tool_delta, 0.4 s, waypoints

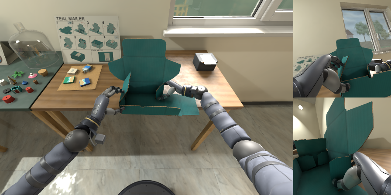R 56 493 470, -85 51 -17, -43 -46 77, 58, tips 22 11 125, 20 84 125, 4 83 125, -13 77 122, -27 80 110. L -110 416 350, 61 48 63, 7 76 -65, 61, tips 15 -9 124, 20 -85 125, 4 -86 125, -13 -82 121, -27 -84 109. Base. Head 0 49. Camera 1300, 0 75 66, 100 0 0

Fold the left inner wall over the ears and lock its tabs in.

R499499503500499499502t494498499i501499500m500500500r500500500l500501499 L501493512472497514507t500503500i501497500m500498500r500493500l500493500 B500500500
